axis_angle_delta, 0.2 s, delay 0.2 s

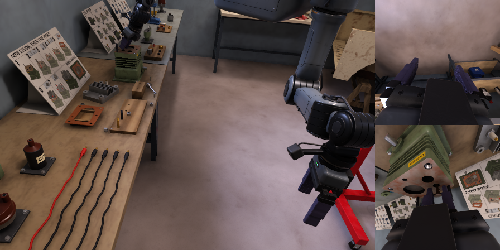R 64 -714 189, 17 -51 -84, 95 31 0, 24. L 361 441 193, 13 -4 -99, 87 48 9, 94. Base. Camera 881 488 673, -63 -54 -57, -69 72 8

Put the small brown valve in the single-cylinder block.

right position: -0.1 0.0 -1.0; rotation: 0.95 0.31 0.00 18.5; gripper: 0.0
left position: 0.0 0.0 0.0
base: 0.0 0.0 0.0
